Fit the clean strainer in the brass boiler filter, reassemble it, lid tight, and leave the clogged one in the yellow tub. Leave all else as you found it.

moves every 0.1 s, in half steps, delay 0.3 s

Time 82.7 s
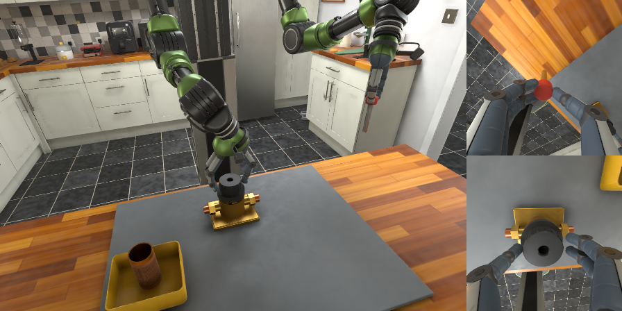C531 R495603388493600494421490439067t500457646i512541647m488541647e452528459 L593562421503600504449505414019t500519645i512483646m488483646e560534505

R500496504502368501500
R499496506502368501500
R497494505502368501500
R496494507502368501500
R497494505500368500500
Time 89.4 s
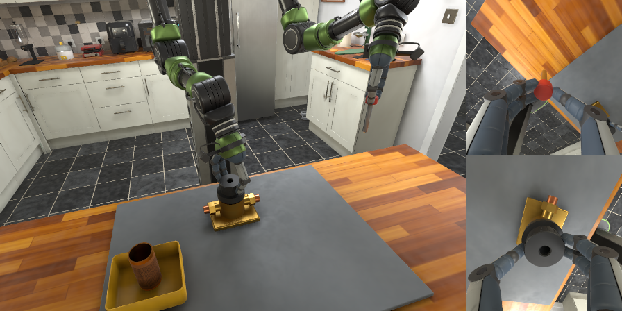C531 R495604388495600507437491577052t500465645i512534646m488533646e449539476 L593562421503600504449505414019t500519645i512483646m488483646e560534505

R497494501500466500500t500497500i500503500m500504500
R499496502500442500500t500495500i500506500m500507500
R498498503500414500500
R498498503500394500500
R498498503501382498500t500499501
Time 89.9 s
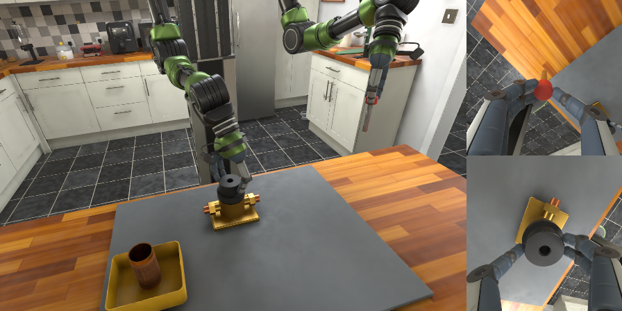C531 R495604388492600505419491558063t500459645i512539647m488539646e448539475 L593562421503600504449505414019t500519645i512483646m488483646e560534505

R501498503501378498500
R499498502501378498500
R499498502501378498500
R499498502501378498500
R499500502500380500500
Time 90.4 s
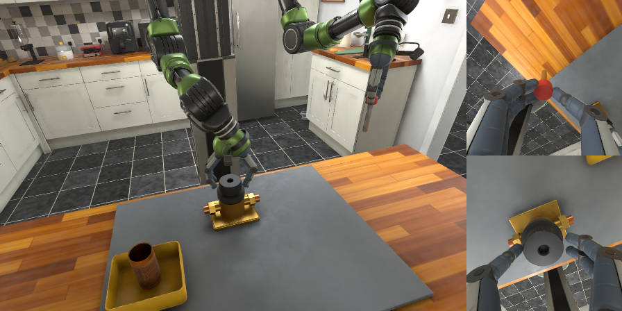C531 R495604388490600498402490481067t500457646i512541647m488541646e450533465 L593562421503600504449505414019t500519645i512483646m488483646e560534505

R500500504500394500500
R500498504500416500500
R498498503503448499500
hold
hold
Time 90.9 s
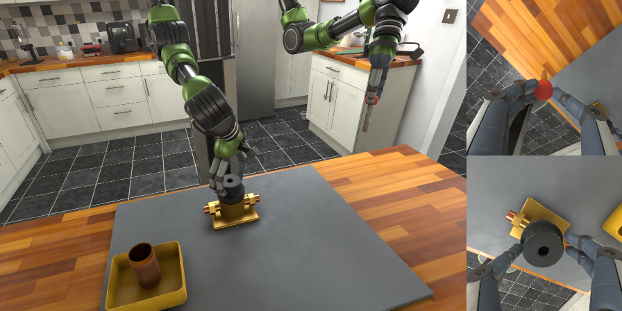C531 R495604388496600492454491412067t500457646i512541647m488541646e455523454 L593562421503600504449505414019t500519645i512483646m488483646e560534505

hold
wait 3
R497496505
hold
hold
hold
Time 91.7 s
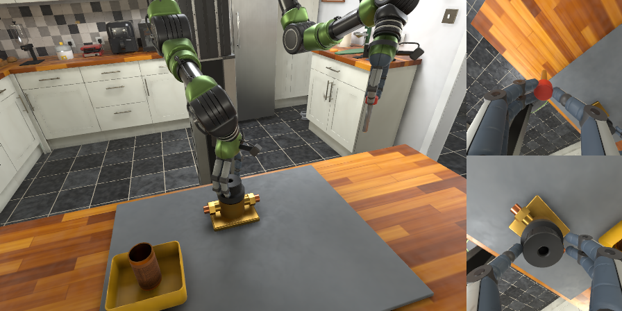C531 R495604388496600492459492409067t500457646i512541647m488541646e457520452 L593562422503600504449505414019t500519645i512483646m488483646e560534505

hold
Rt500508500i500492500m500492500
R498498503498502499500t500512500i500488500m500488500
R498498503498506499500t500512500i500488500m500488500
R498498503498512499500t500502499i500500499m500500499
R497498501500526500500t500511497i500494498m500495499
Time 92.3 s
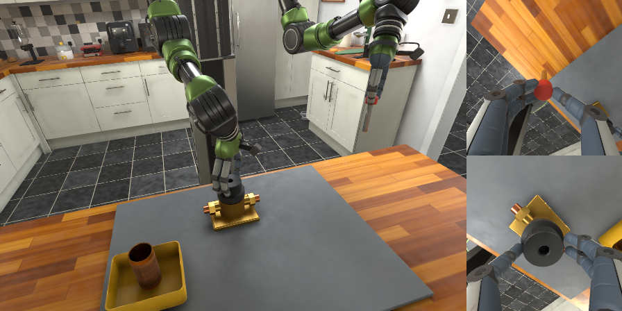C531 R495604388496600492459491409054t500463646i512534647m488534646e456521453 L593562421503600504449505414019t500519645i512483646m488483646e560534505

R497498501500542500500t500521494i500485497m500487497
R497496501500562500500t500526492i500481496m500482496
R497496501498576499500t500525493
R497498501498584499500t500527492i500479495m500480495
R497498501498586499500
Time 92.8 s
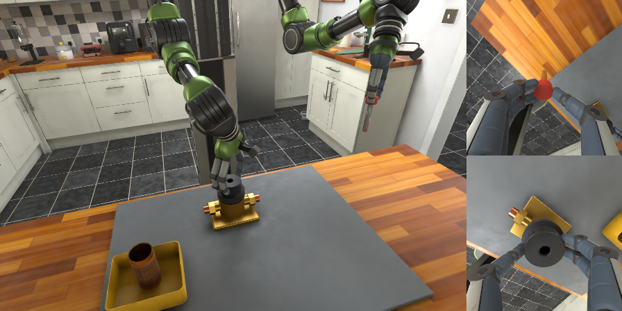C531 R495604388494600494434491425051t500465645i512533646m488533646e454524456 L593562422503600504449505414019t500519645i512483646m488483646e560534505

R497500501500586500500
R497500501500584500500
R497502501500580500500
R497502501498574499500
R495502501498566499500
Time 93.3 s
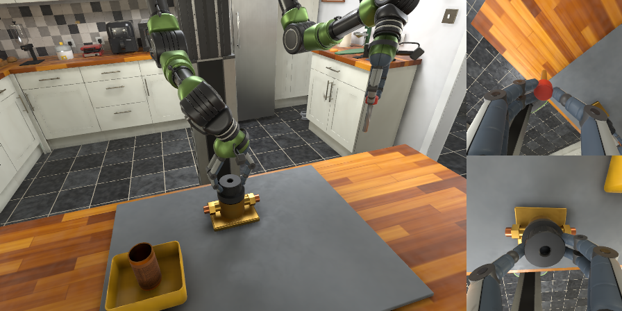C531 R495605388491600498404491474051t500465645i512533646m488533646e450532464 L593562422503600504449505414019t500519645i512483646m488483646e560534505

R495502501498560499500
R496502502500554500500
R496502502500546500500
R496502502500530500500
hold
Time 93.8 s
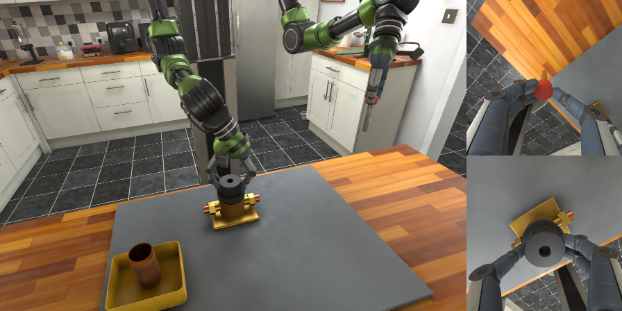C531 R495605388492600502403491523051t500465645i512533646m488533646e448537470 L593562422503600504449505414019t500519645i512483646m488483646e560534505

hold
hold
R494500499499502502500t500520495i500483496m500485497 L475500492500504500500
R494498499499498502500t500507499i500494499m500495499 L449502484500506500500
R494494499t500499500i500501500m500501500 L414504472500510500500
R492488498t500498500i500502500m500502500 L392504466500512500500
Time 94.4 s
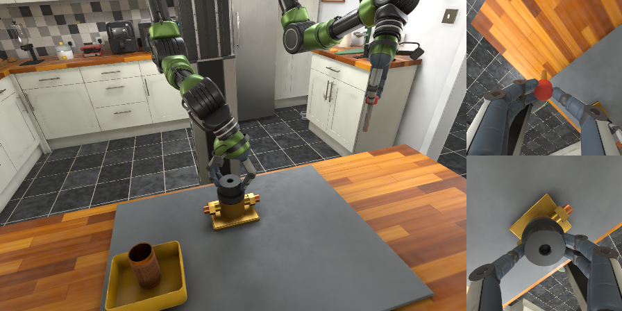C531 R495605389492600503406492533051t500466645i512534646m488533646e448537472 L593562422503600504449505414019t500519645i512483646m488483646e560534505

R494470499t500497500i500503500m500503500 L378506463499514502500
R492448498t500497500i500504500m500504500 L374506462499514502500
R480430491500504500500t500490500i500510500m500511500 L374508462499514502500
R460420477500506500500 L375508463499514502500
R434438459500510500500t500494500 L378508463497514501500
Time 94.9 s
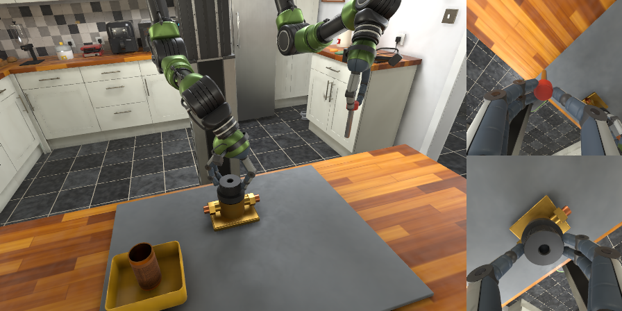C531 R494600388492600503406491532059t500461645i512537646m488536646e448538472 L569563413503600504440505420019t500519645i512483646m488483646e551535503

R412464445500512500500i500503500 L376508462497514501500
R396486436500514500500 L376508459497514501500
R394492432500514500500 L376506459499514502500
R394492432500514500500 L377506460499514502500
R395490433499514502500 L378506463499514502500
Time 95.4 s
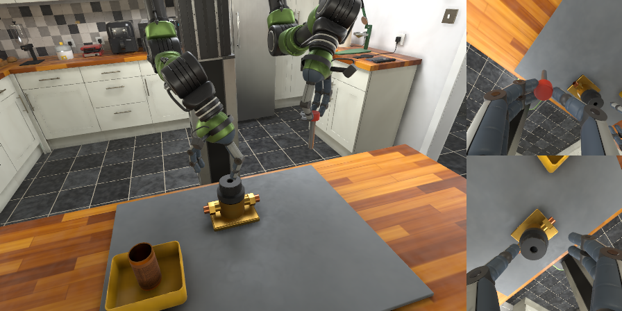C531 R482589380492600503408491538076t500453645i512546646m488545646e443536467 L545566405503600503433504426019t500519645i512483646m488483646e541534498

R396490436499516502500 L378508463499514502500
R400490438499514502500 L380508464499514502500
R417492448500512500500 L380508464499514502500
R437492461500508500500 L384508464496514502500
R466494480 L405512472496512502500
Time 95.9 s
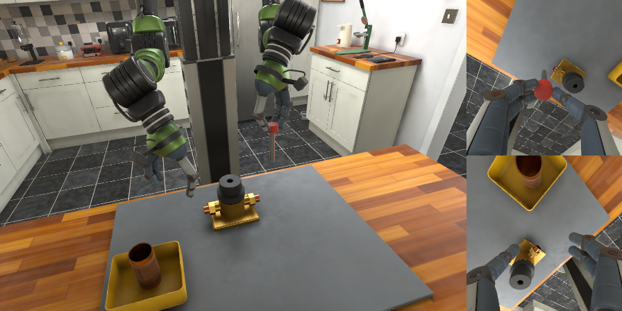C531 R456588363492600504413491549077t500453645i512546646m488546646e436529456 L514568395502600503424504435019t500519645i512483646m488483646e531528490

R485496494497502501500 L434518482
L467514492499504502500
hold
hold
hold
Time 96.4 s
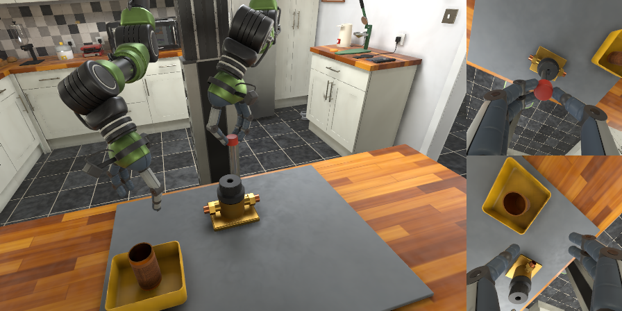C531 R447587357493600505415492553077t500453645i512546646m488546646e432525451 L495571388502600502420503441019t500519645i512483646m488483646e523521484

L501498503
hold
hold
R502496504
R505496503 L504496505
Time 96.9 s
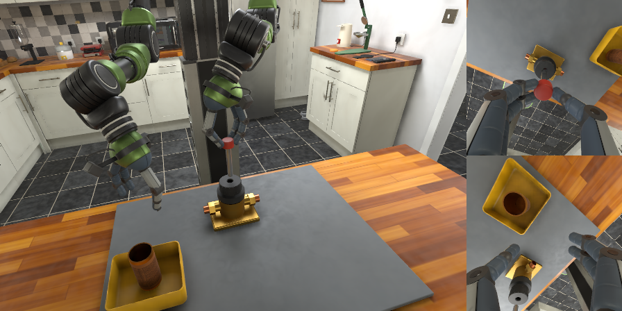C531 R448587357493600504415492553077t500453645i512546646m488546646e432525451 L494572388501600502419502441019t500519645i512483646m488483646e522521483

hold
hold
hold
hold
L501506505499500502500
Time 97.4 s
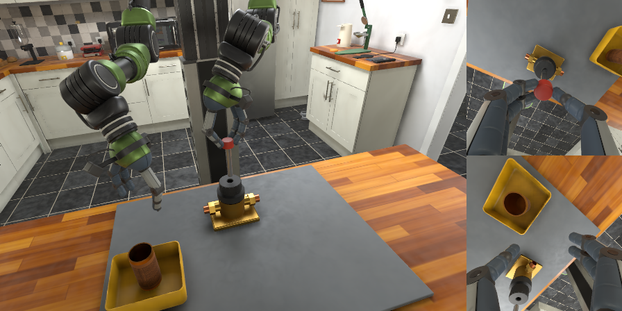C531 R448587357493600504415492553077t500453645i512546646m488546646e433525451 L495572388501600502419502441019t500519645i512483646m488483646e523521483

L501516505501500503500
L501524505501500503500
L502524504
L502532504
L502542504
L502558504
